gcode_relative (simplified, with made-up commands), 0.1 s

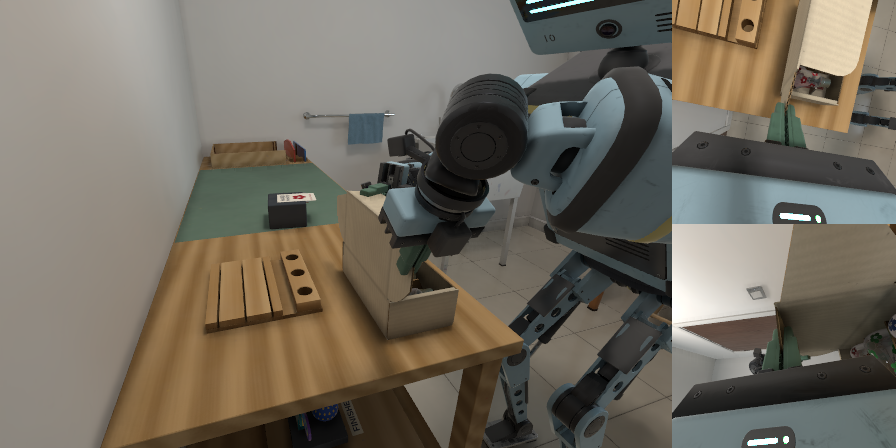R 602 -71 187, 81 58 10, 12 0 -99, 2. L 631 149 160, 1 -46 -89, -100 0 -1, 2. Base. Camera 835 487 375, -27 -89 -38, -96 29 0

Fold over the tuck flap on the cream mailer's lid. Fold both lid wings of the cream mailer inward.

T1 G91 G1 X-0.4 Y0.0 Z1.6 A-0.2 B3.0 C0.0 S26.3
T2 G91 G1 X0.0 Y0.0 Z0.0 A0.0 B0.0 C0.0 S2.9
